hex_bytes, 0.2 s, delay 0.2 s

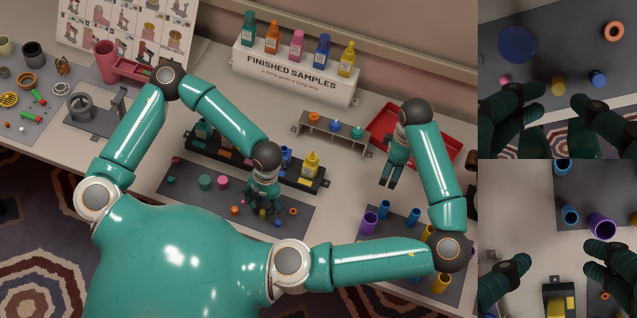R 400 1341 847, -1 100 -1, -40 -1 -91, 47, tips 0 -33 145, 12 31 147, -12 31 147. L 86 1460 814, 0 100 0, 76 0 -64, 22, tips 0 20 145, 12 -19 146, -12 -19 147. Base. Camera 1520, 1 84 55, 100 -2 0

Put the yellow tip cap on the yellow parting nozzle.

8008008008008008009F48008008008008008008008008007FB7FA7FF800800800D1E800800800800800800800800800800800800
